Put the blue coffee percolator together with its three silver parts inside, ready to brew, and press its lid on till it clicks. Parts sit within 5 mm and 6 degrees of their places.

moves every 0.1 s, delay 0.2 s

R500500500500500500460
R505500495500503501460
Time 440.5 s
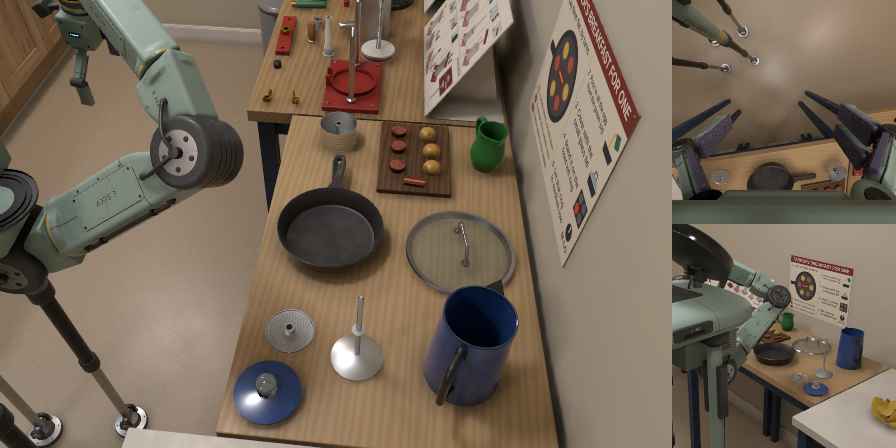C549 R403646461493599511521491597120e458628392

R512500488500507502460
R519500482501512503460
R524502478501516503460
R525503476501517504460
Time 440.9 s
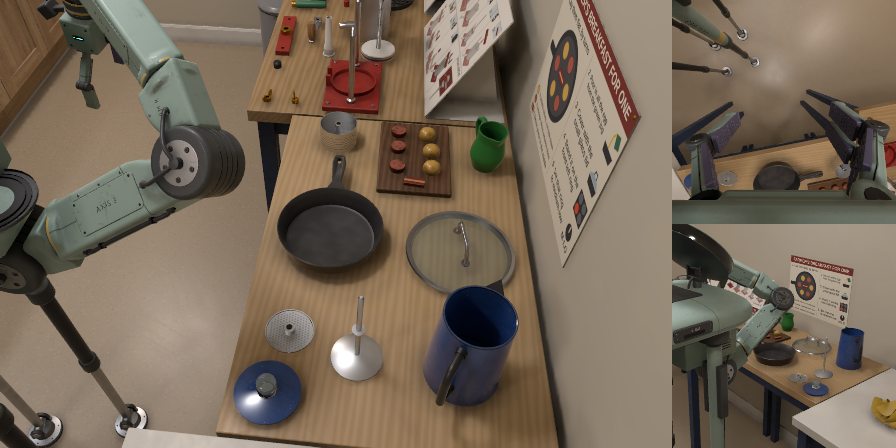C549 R406646457491599512529491595101e458629388

R525503477501517504460
R524503478501518504466
R522504479501518504500
R522504480502518503500
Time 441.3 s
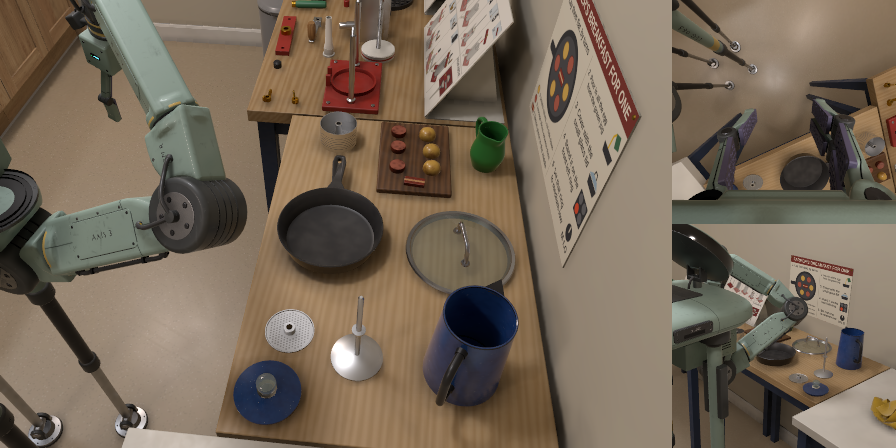C549 R417647447489598517553491584064e460635371

R522504480502518503500
R520504481502518503500
R520505482502518503500e481502460
R519504483503518503500e476499459
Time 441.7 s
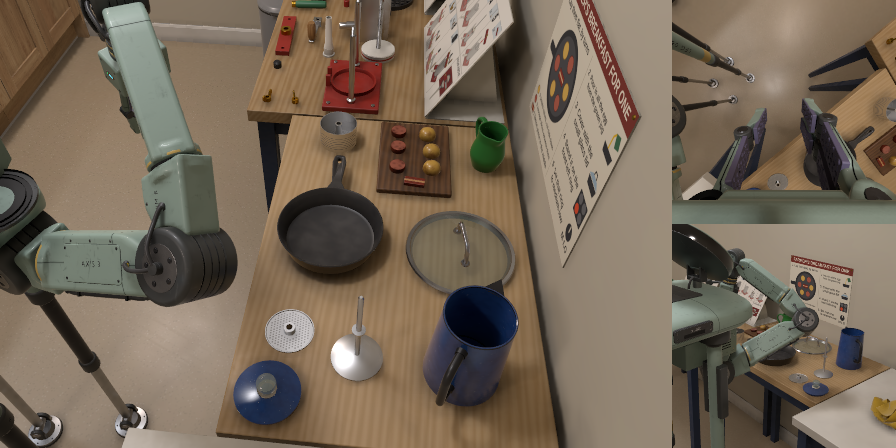C549 R427649438489597523575492566044e458641356

R519504482503518503500e480505464
R519504482503518502500
R519505483503518502500
R519504483504518502500
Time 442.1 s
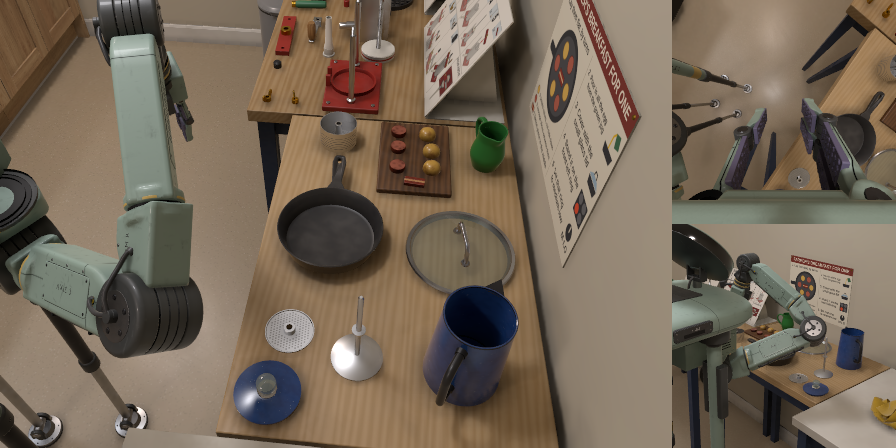C549 R435651431492595530590494543044e449643339

R520504483504518501500
R519504483504518501500
R518504483504518501500
R518504483504518500500
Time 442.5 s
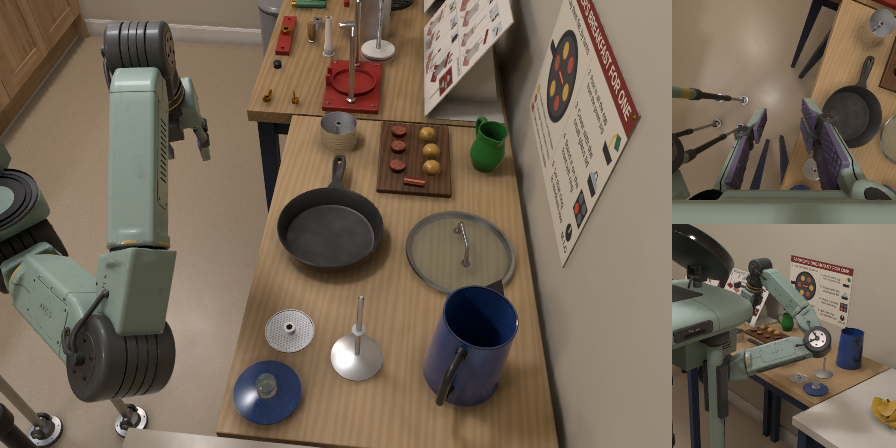C549 R444653423499593537598494516044e442648328

R519504483504519500500
R518503484504518500500
R518503484504518500500
R519504483504518500500
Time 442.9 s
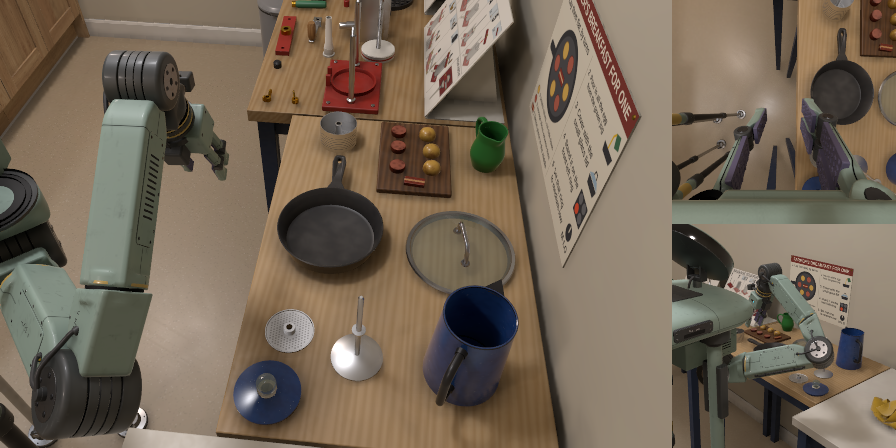C549 R452655416509590542599495488044e434652319

R519504483504518499500
R518504483504517498500
R518503483504518498500
R519503482504519498500
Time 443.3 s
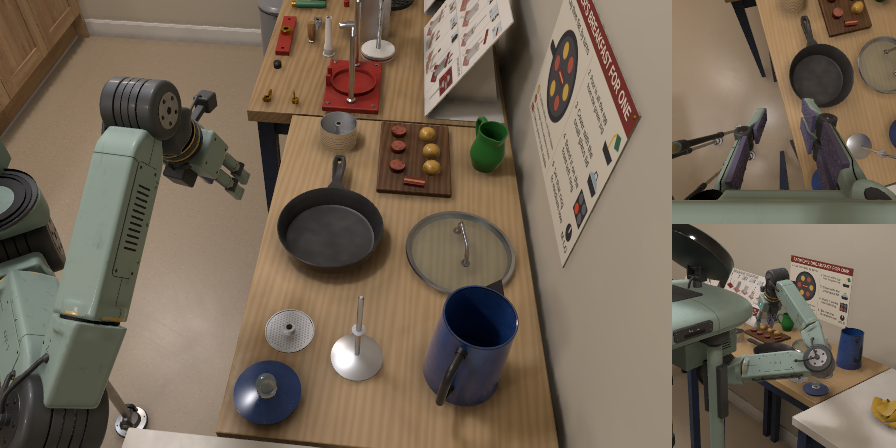C549 R460657408521588543592496461044e426655312

R519503482504518498500
R520503482503517498500
R521503481503518498500
R520503481503518497500
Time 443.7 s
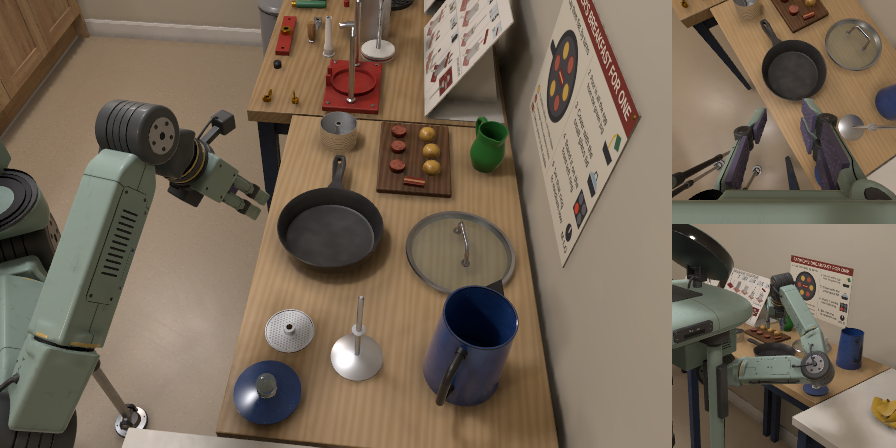C549 R469658400536584541578497437044e417657308

R520503481503518496500
R520503481503518496500
R521503480503518497500
R522503479502518497500
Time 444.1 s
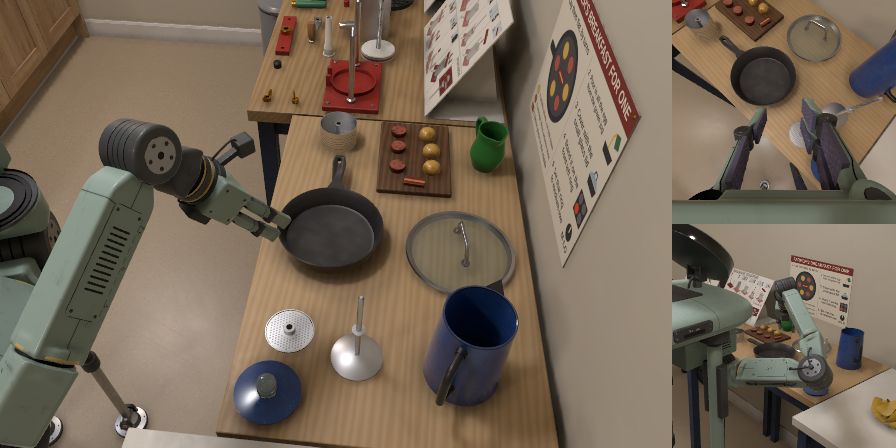C549 R478659392549581533558498419044e410657305

R523502479502518496500
R523503477502518495500
R525503476502519495500
R525503476501518496500
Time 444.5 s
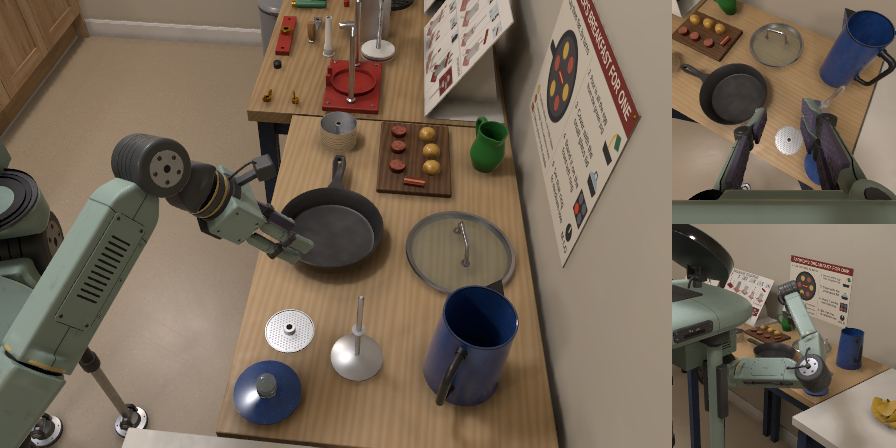C549 R488661383561577521533499406044e406656304

R526503475501517496500
R523503477501514497500
R517503483500508498500
R510503490499504498500
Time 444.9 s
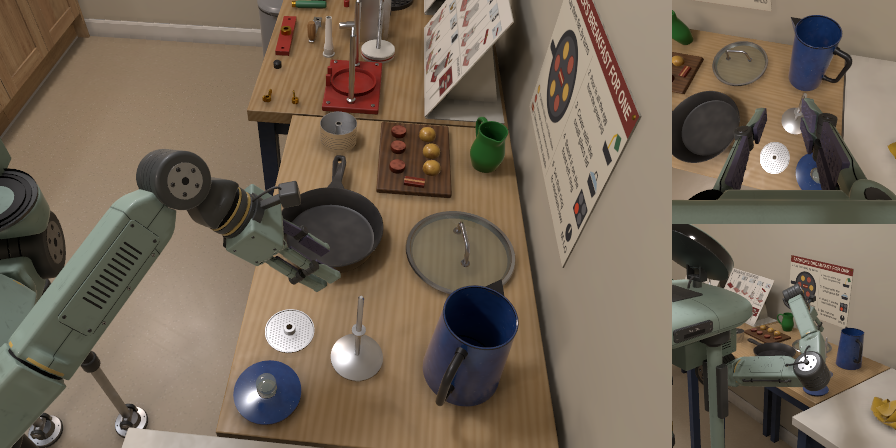C549 R499662372568573506508500400044e404653304

hold
R501500500500500500500
hold
R500500500
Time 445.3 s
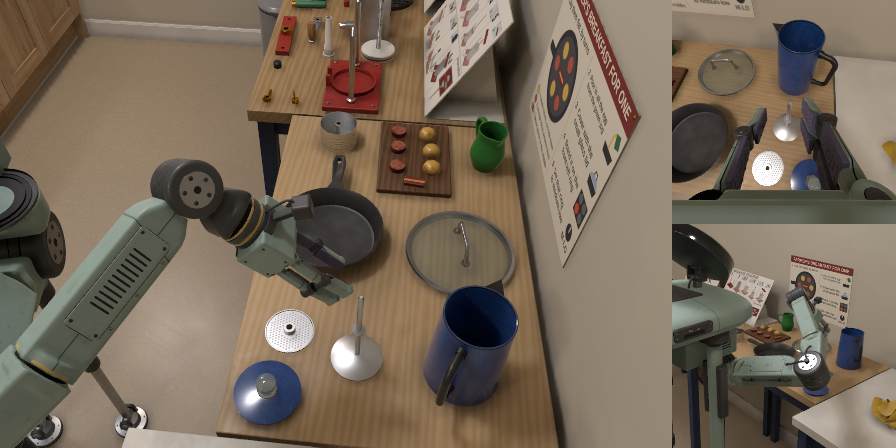C549 R502663368570571502502500400044e404653304

R503505497
R510513494
R516520494
R518522497
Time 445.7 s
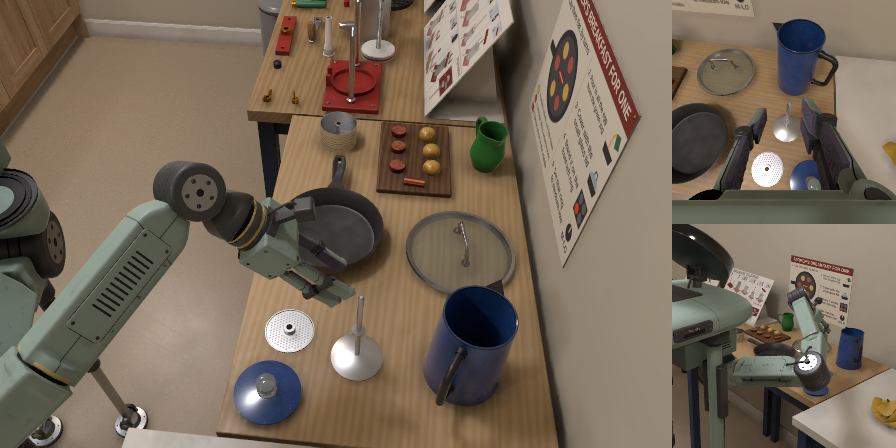C549 R504665367570572502503500400044e405654304

R516521498
R513518500
R509512500
R504505500
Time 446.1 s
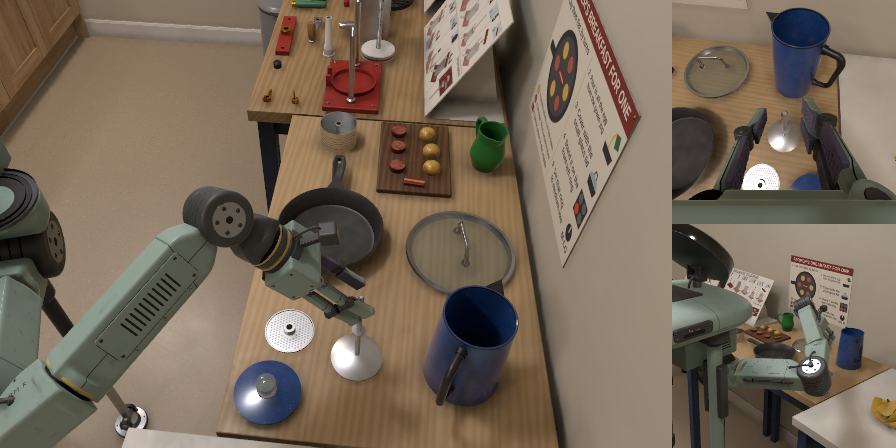C549 R511674366570572502503500400044e408658304

hold
hold
R500500500500500500460
R500500500500500500460
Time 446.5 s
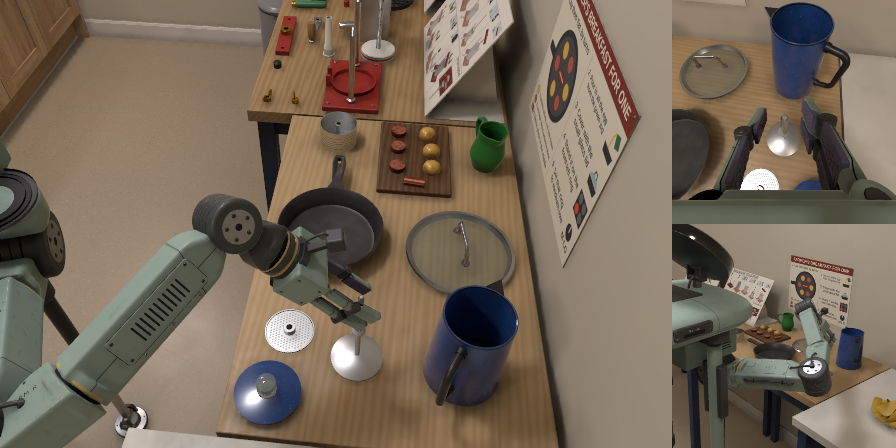C549 R513676366570572502503500400044e409660304

R500500500500500500460
R500500500500500500462
hold
hold
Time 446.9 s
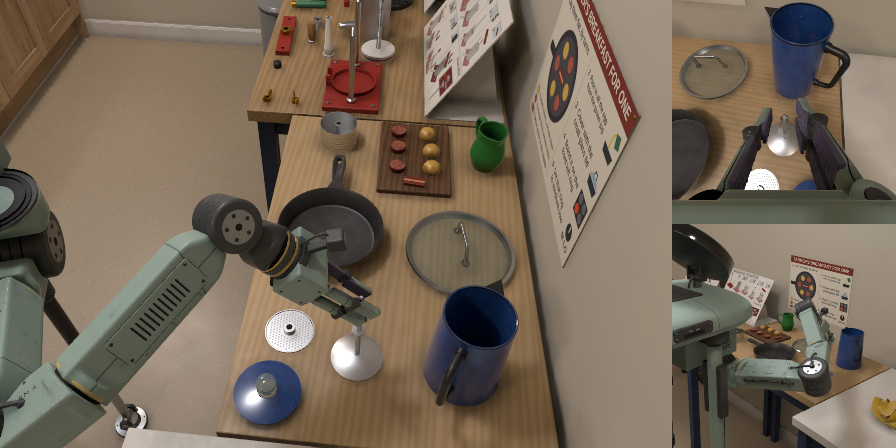C549 R513676366570572502503500400026e409660304

hold
hold
hold
hold
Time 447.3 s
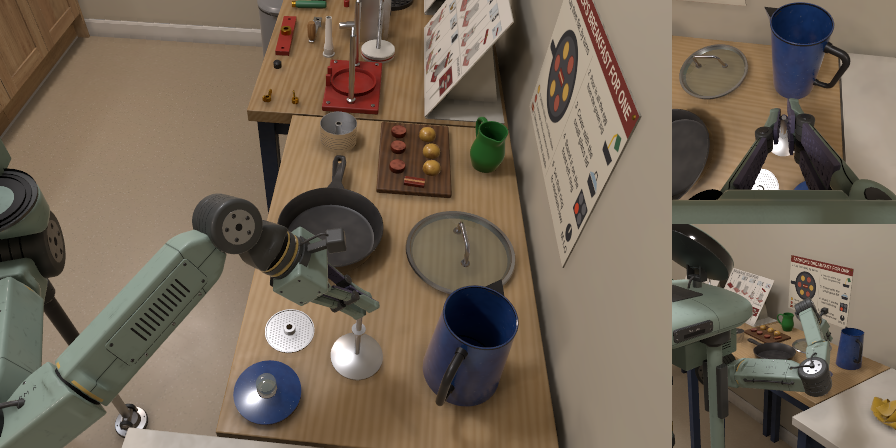C549 R513676366570572502503500400008e409660304

hold
R500493500500501500500
R500482498500502500500
R502470494500504500500
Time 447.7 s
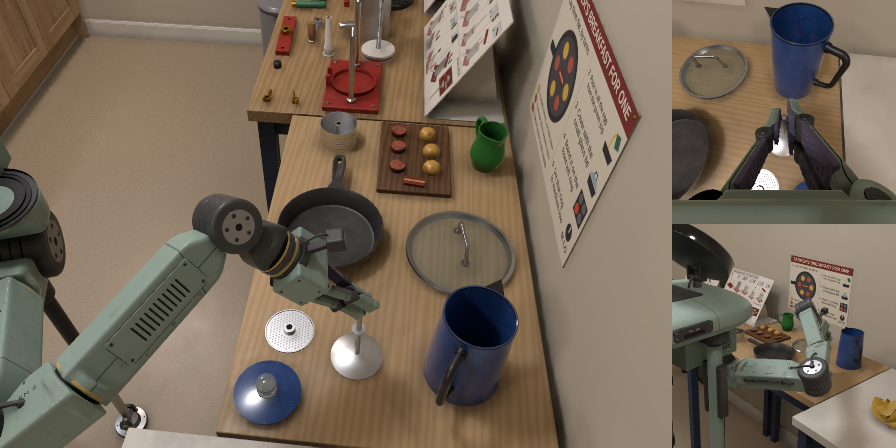C549 R513676366570572502503500400007e409660304

R504461490500506500500
R506457486500508500500
R507456483499509500500
R508455480499510500500
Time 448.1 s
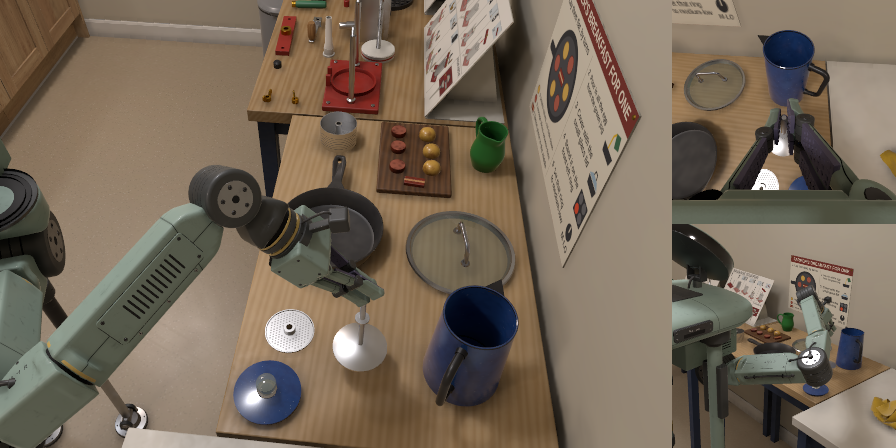C549 R514662363570572497496500400007e410653306

R508458480500511500500
R509458477500511499500
R510460475499510499500e513488512
R512467472499509499500e517497510
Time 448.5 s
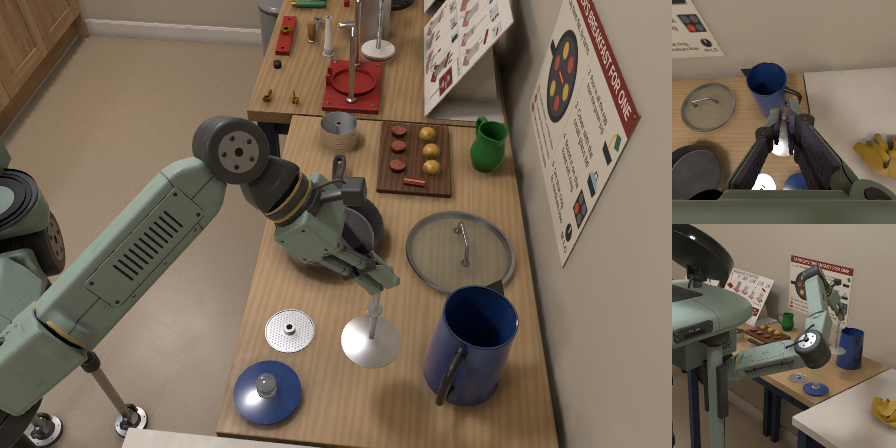C549 R517642354568572486480500402007e412640311

R514476469499508500500e511496508
R511488473499506500500
R507499480
R505504488
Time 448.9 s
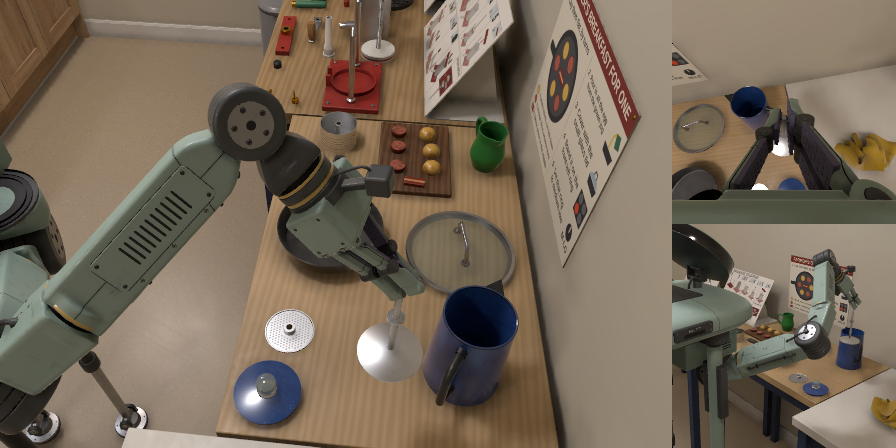C549 R522630342565572477468499405007e418636316

hold
hold
hold
hold
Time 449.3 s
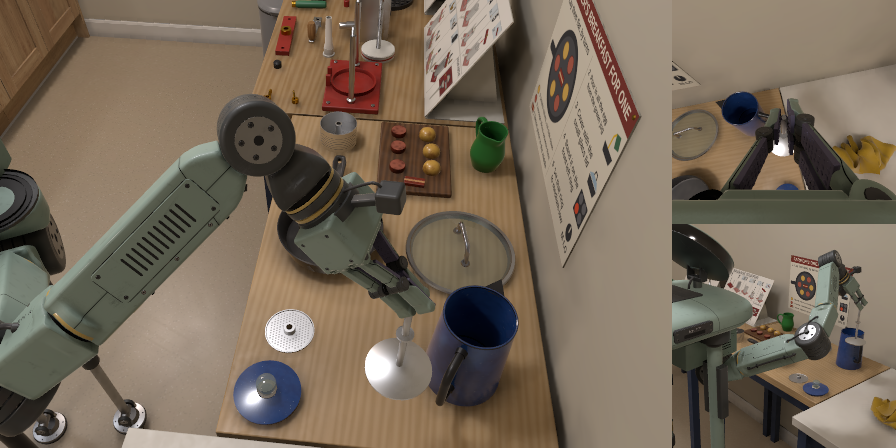C549 R524630337565572476467499406007e418636316

hold
B502503498
B506509496
B510515494
B514520491
B517524489
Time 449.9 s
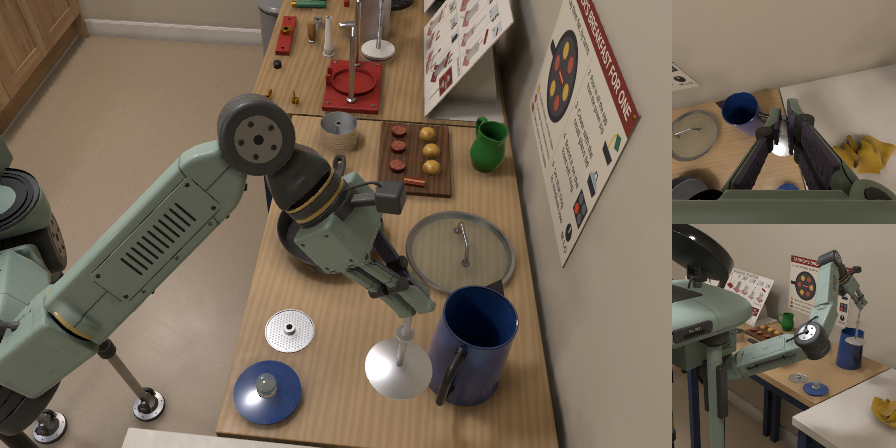C549 R524630337565572476466499406007e418636317

B520529487
B522533485
B525536483
B527538482
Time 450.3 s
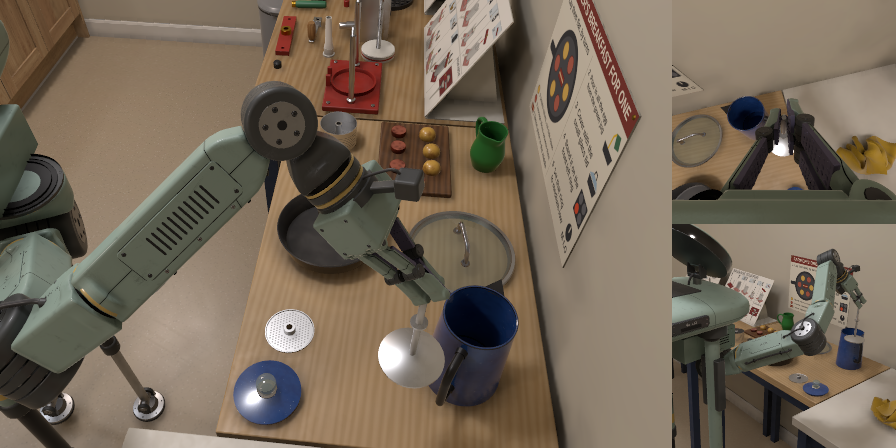C549 R530630342564572474463499407007e423636324

B528540481
B528542481
B528541482
B528540482
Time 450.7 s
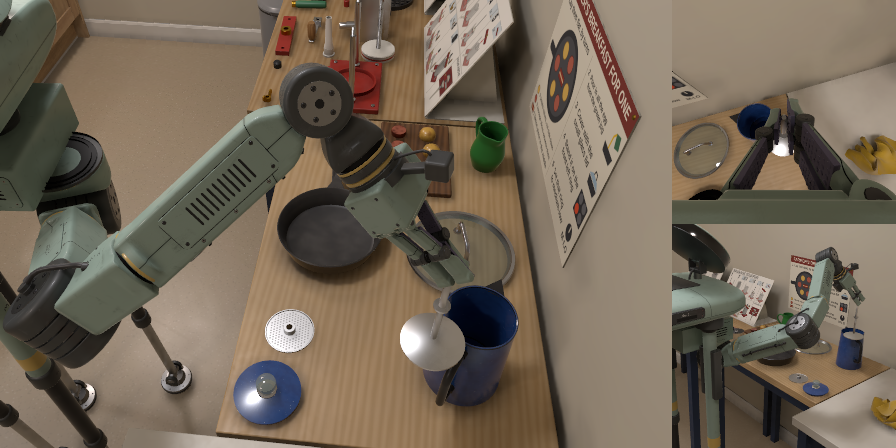C549 R538630348563572470458499409007e430636336

B527538482
B526537482
B523534484
B521530486
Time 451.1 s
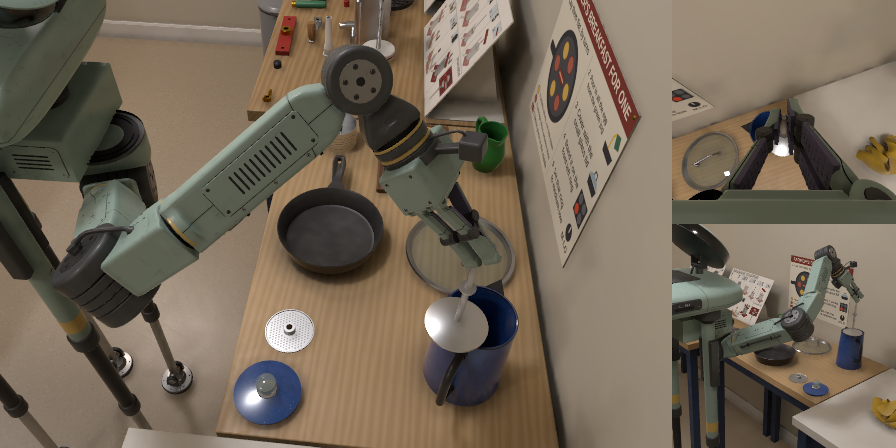C549 R547630355561572467453499412007e438636349

B517525489
B514521490
B511517492
B508511495
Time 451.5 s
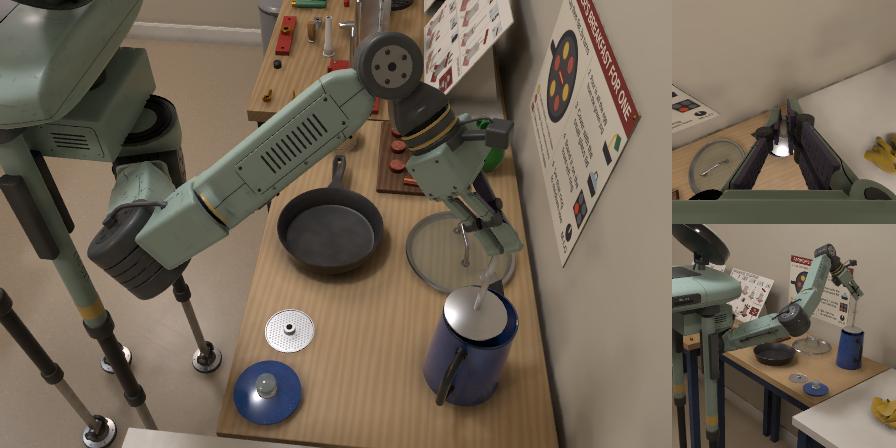C549 R554630359559572464449499414007e445636358

B504505498
hold
hold
hold
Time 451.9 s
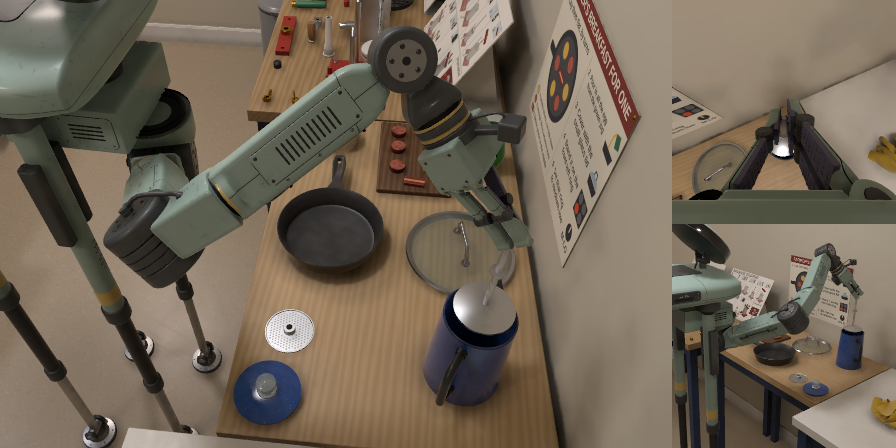C549 R557630361559572463448499415007e448636361

hold
R499508498
R498517497
R499529498501500499500
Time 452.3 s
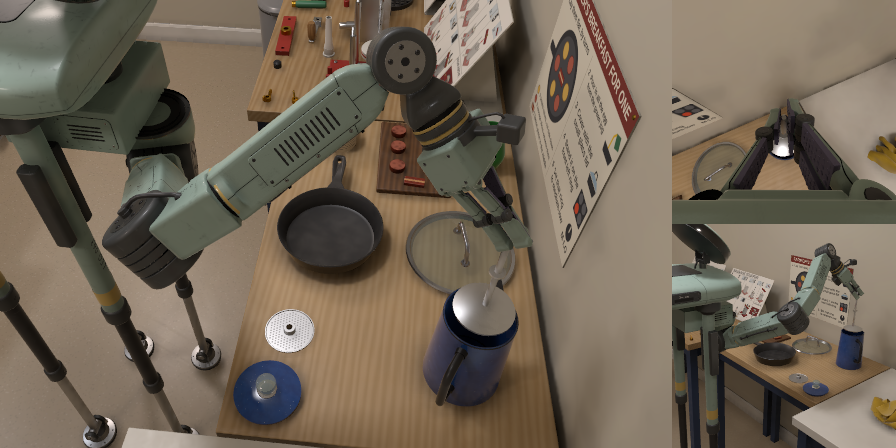C549 R556630361559572463448499415007e448636361

R500537500
R500543500
R500545500
R499546500
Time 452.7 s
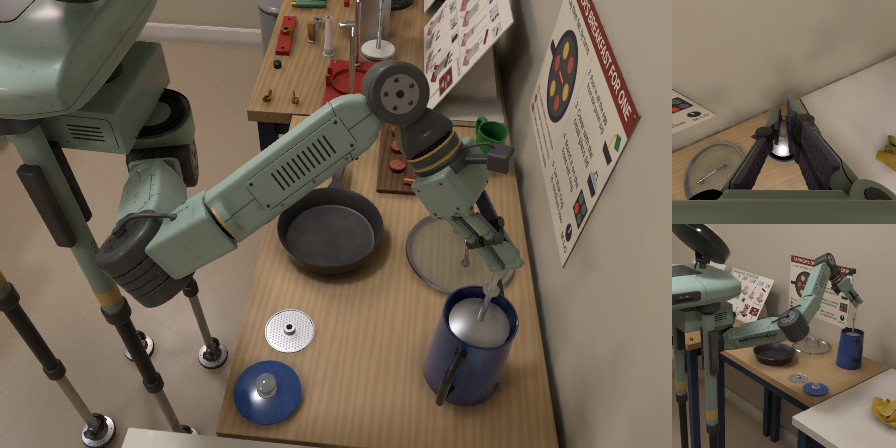C549 R556642360560571463448500415007e445643358

R500544500
R500541500
R500539500
R500528501500500501500
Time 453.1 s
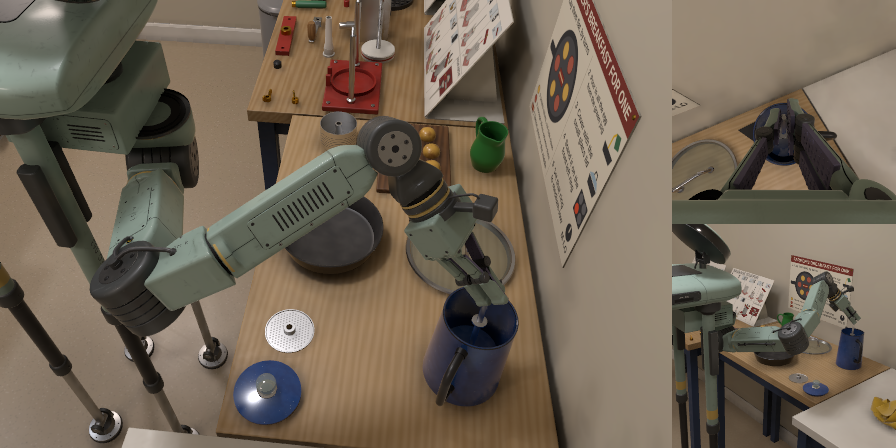C549 R556662360560571463448500415007e441653354

R499517500
R499508500
hold
hold
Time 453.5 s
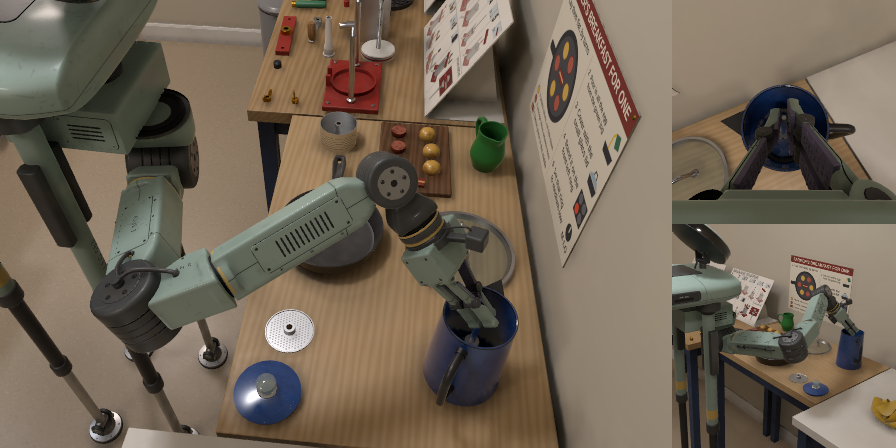C549 R556675360559572463448499415007e439660352

R500501500500500500521
hold
hold
hold
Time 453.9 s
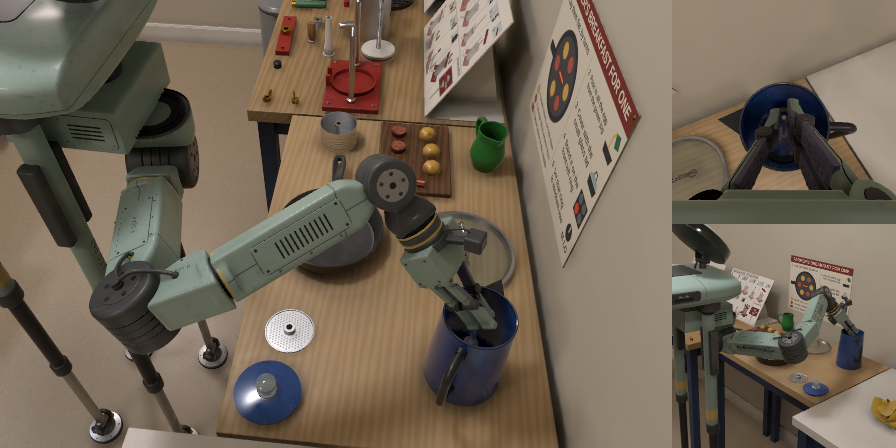C549 R556675360559572463448499415009e439660352

hold
hold
R500498500
R500488500
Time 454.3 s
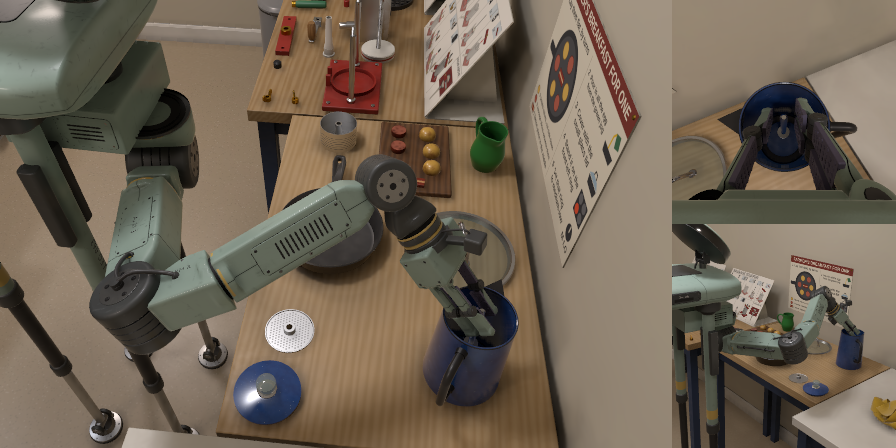C549 R556675360559572463448499415029e439660352

R500480502
R497483510501499501500
R493489520501497502500
R489494533502494503500
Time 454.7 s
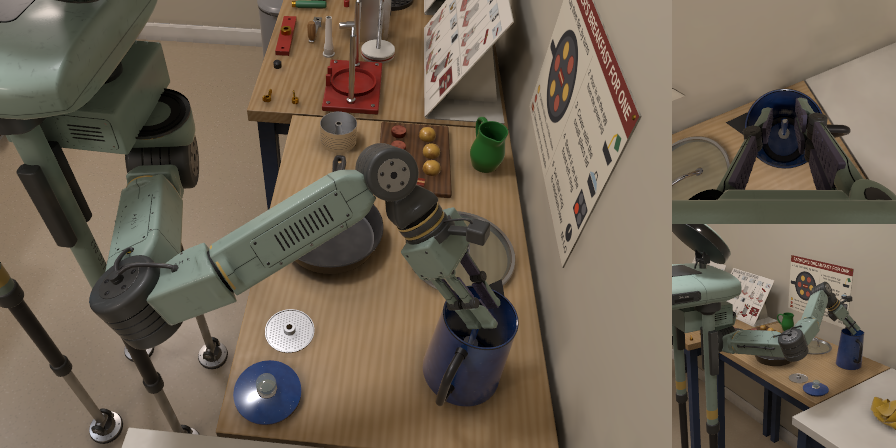C549 R555670361559572463448499415029e440657352

R486496544502492504500
R484498550503490506500
R483500550503489507500
R483500551503488507500
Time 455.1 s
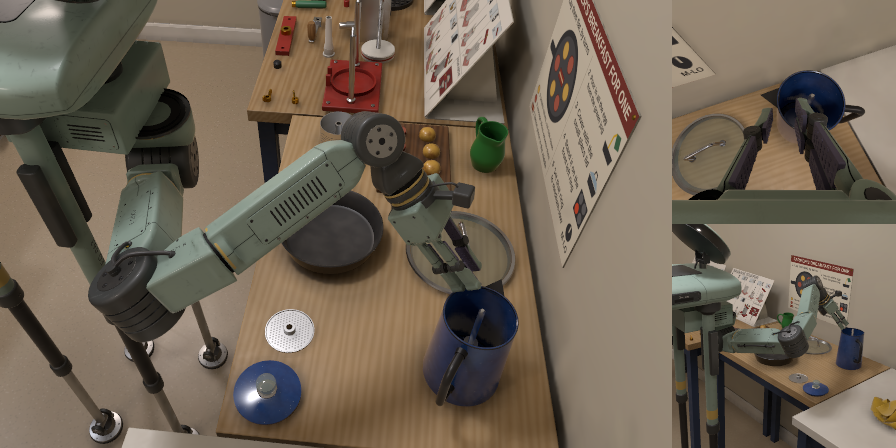C549 R550667377559576471457499410029e440654353

R483500551503488507500e514496504
R482501553503487508500e517496505
R483502551502487508500e518494506
R483501552502486509500
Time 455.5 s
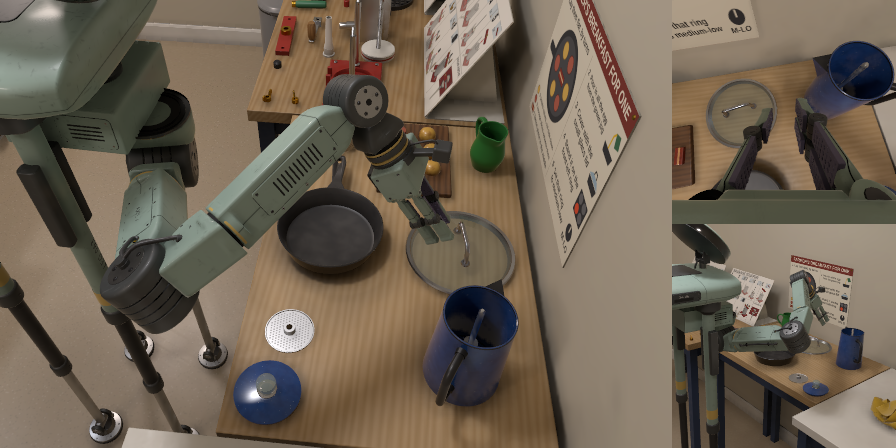C549 R543667399555582484473499404029e444652355

R483501551502486509500
R482503551501486509500
R482504551501486509500
R483504551501486509500
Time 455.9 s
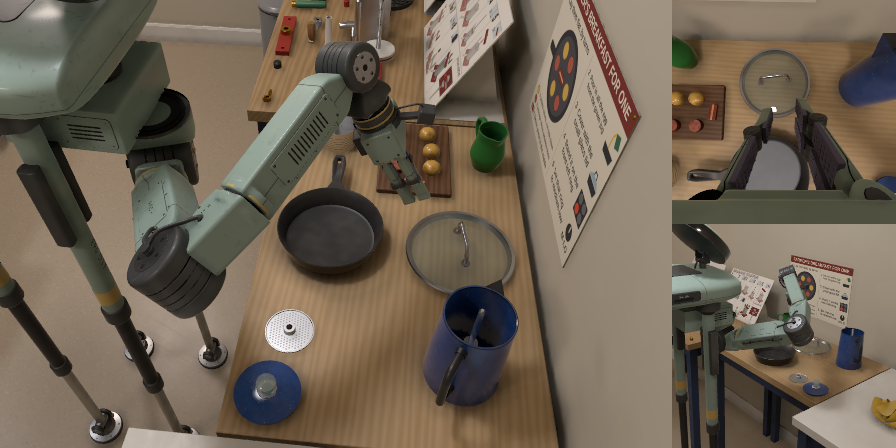C549 R535668421546589496493499400029e453648358

R483504551500486509500
R482506552499486509500
R483507550499486509500e535493524
R482508551499486509500
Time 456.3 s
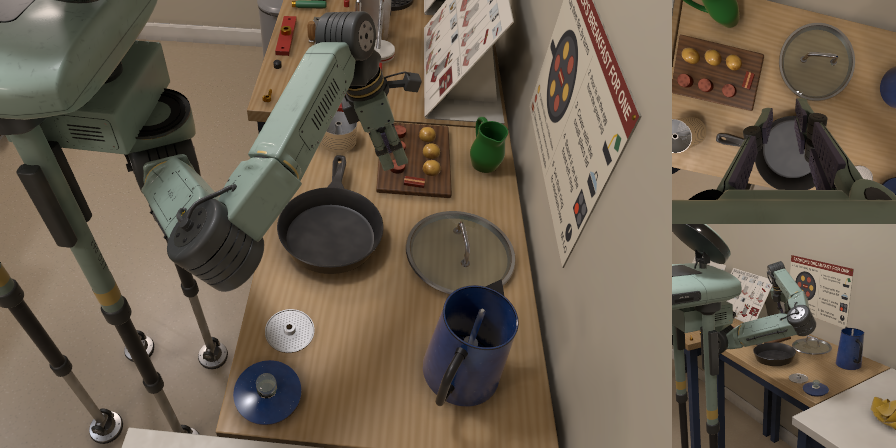C549 R527670444533594504514499401029e465643365

R483509549498487509500
R483511549498487508500
R483513549498487507500
R483515548497487507500
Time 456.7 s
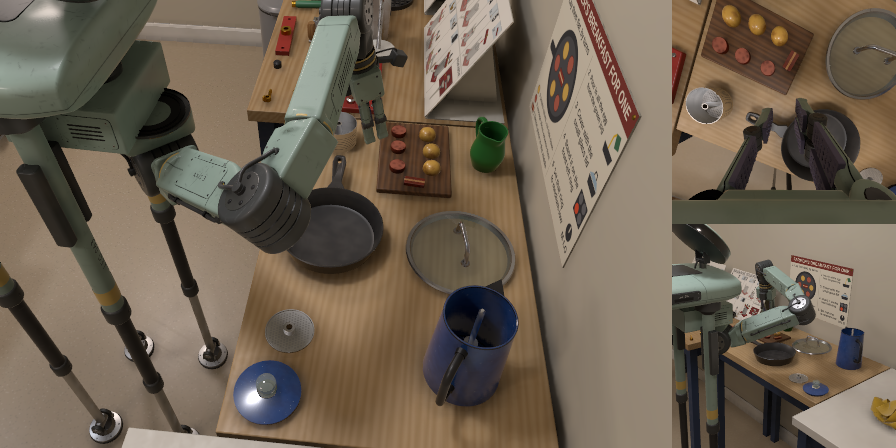C549 R520673466519598506534499406029e480639377

R483517548497488507500
R484519546497489506500e529502542
R484522545497489506500
R485525542498490505500
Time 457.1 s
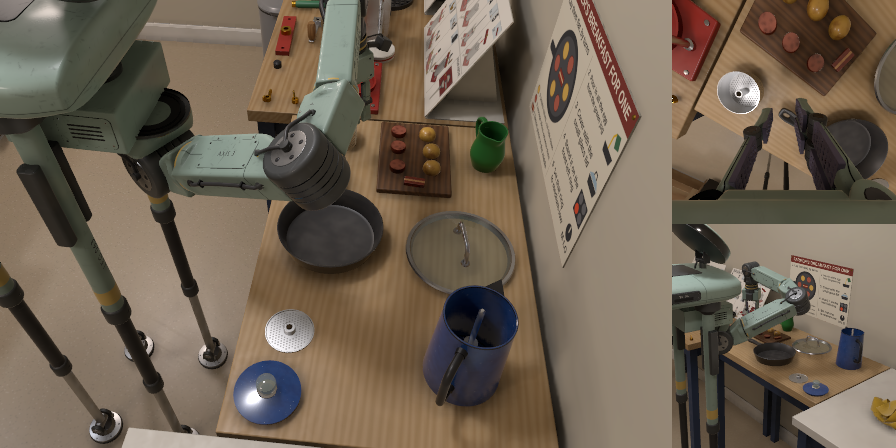C549 R512680487508600504551499414029e493636394

R487526536498492504500
R491524525499495502500
R496519512500498501500
R499510504
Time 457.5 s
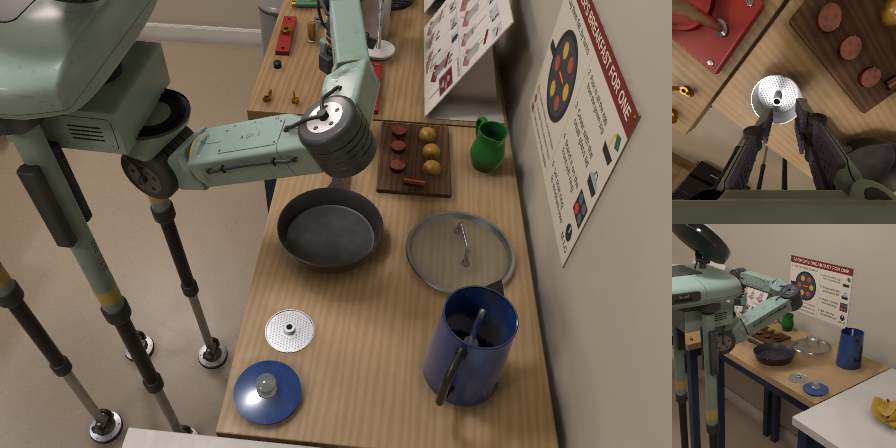C549 R506691504500600500563500422029e504638413

hold
R500500500
hold
R500501500500499500500
R500507499
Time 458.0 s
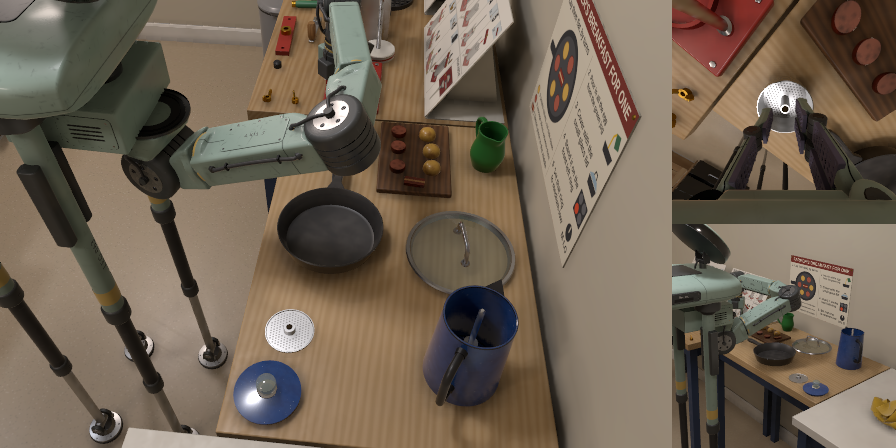C549 R505695506500600500563500423029e506640416

R499515498
R499519498
R500520499
R500517499
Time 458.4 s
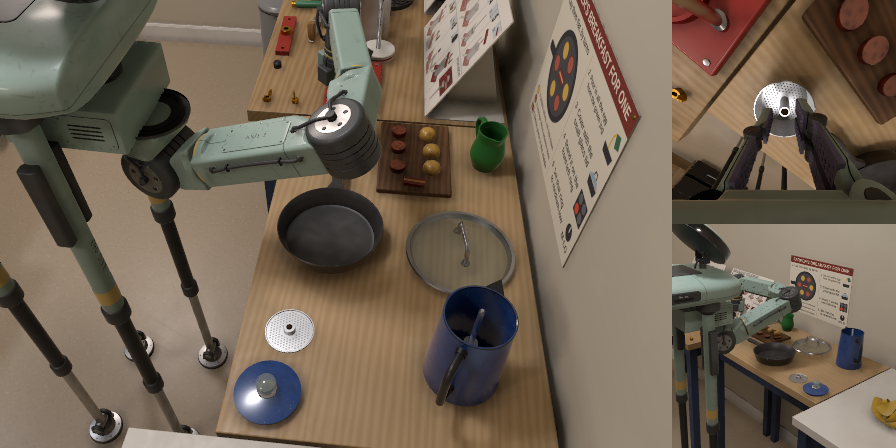C549 R505700505500600500564500423029e507641415

R500513500
hold
R500502500
hold
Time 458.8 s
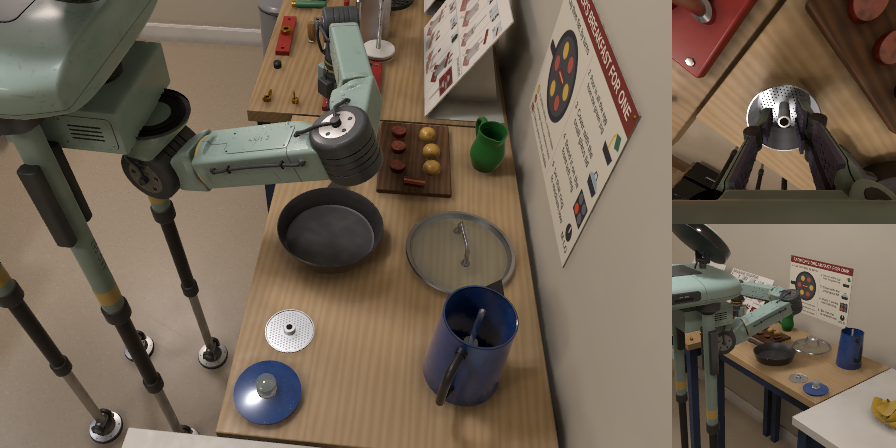C549 R505706505500600500564500423029e508644415

hold
R500500500500500500471
hold
hold
hold
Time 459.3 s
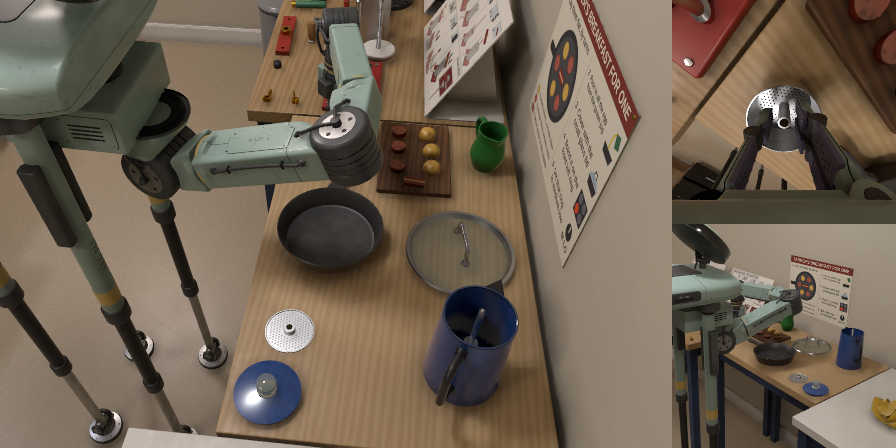C549 R505706505500600500564500423027e508644415

hold
hold
hold
hold
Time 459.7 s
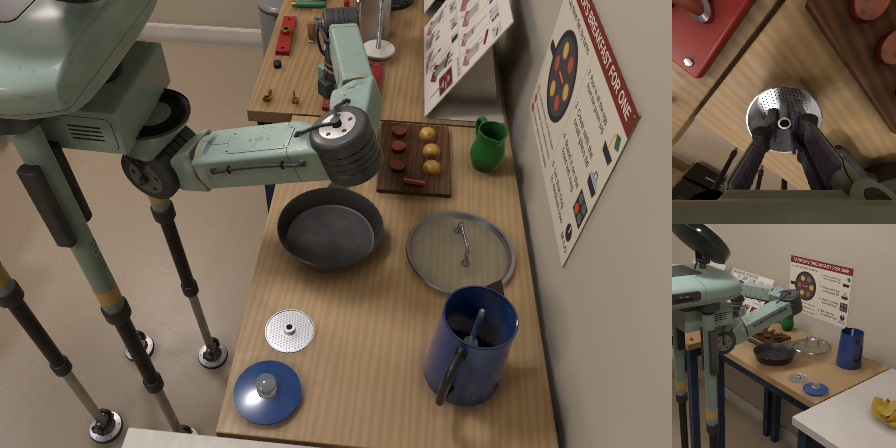C549 R505706505500600500564500423013e508644415

R500497500
R500487499500501500500
R501475497500503500500
R505467487500506500500
